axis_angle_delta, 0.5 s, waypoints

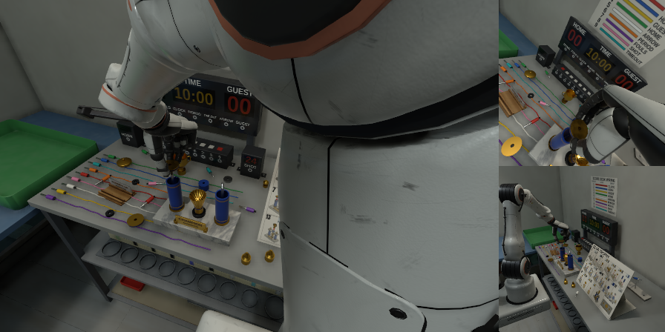R 466 417 217, 0 0 -100, 98 18 0, 41, tips 21 35 176, 34 97 178, 9 97 177, -14 60 80, -31 60 72. Base. Camera 21 93 634, 77 16 -62, 27 -96 8

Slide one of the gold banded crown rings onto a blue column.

position: 0.0 0.0 -0.7; rotation: 0.68 -0.71 0.17 0.1; gripper: 2.6; thumb: 0.2 1.8 -0.5; index: -0.2 -0.9 -0.2; middle: 0.0 -0.8 -0.3; ring: 0.0 0.0 0.0; little: 0.1 -0.1 0.1
